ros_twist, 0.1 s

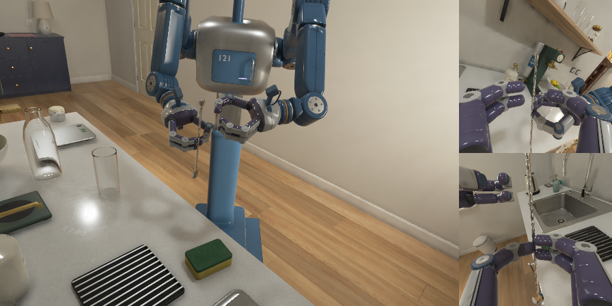R 651 -72 231, 76 53 -38, 52 -84 -15, 0, tips 0 -10 129, 12 6 130, -12 6 130. L 667 -30 312, 32 -95 -6, -86 -32 40, 30, tips 0 24 130, 12 -23 131, -12 -23 131. Camera 1294 -7 548, -89 2 -46, -2 100 9

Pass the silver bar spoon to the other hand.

right_twist: {linear: {x: 0.000, y: 0.000, z: 0.000}, angular: {x: 0.00, y: 0.00, z: 0.00}}
right_gripper: {position: 0.000}
right_thumb: {thumb_x: 0.000, thumb_y: 0.000, thumb_z: 0.000}
right_index: {index_x: 0.000, index_y: 0.000, index_z: 0.000}
right_middle: {middle_x: 0.000, middle_y: 0.000, middle_z: 0.000}
left_twist: {linear: {x: 0.007, y: -0.011, z: -0.001}, angular: {x: 0.00, y: 0.00, z: 0.00}}
left_gripper: {position: 0.030}
left_thumb: {thumb_x: 0.000, thumb_y: 0.000, thumb_z: 0.000}
left_index: {index_x: 0.000, index_y: 0.000, index_z: 0.000}
left_middle: {middle_x: 0.000, middle_y: 0.000, middle_z: 0.000}
